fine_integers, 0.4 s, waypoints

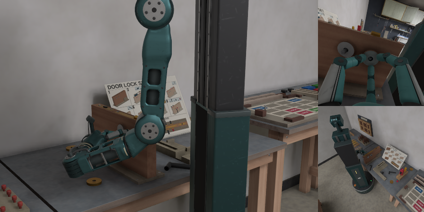R 143 -220 151, -90 -44 3, -43 87 -26, 29, tips 0 -23 151, 21 12 152, -18 10 151. Base. Camera 324 1139 592, -21 -95 -23, -98 22 0
14345,-22020,15095,1459,-15663,5657,2881,0,-2260,15149,2126,1227,15181,-1816,1048,15113,0,0,0

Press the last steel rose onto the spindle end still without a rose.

13048,-22624,15105,1452,-15769,5604,1475,0,-1556,14848,1124,626,14683,-1013,547,14712,5,0,7
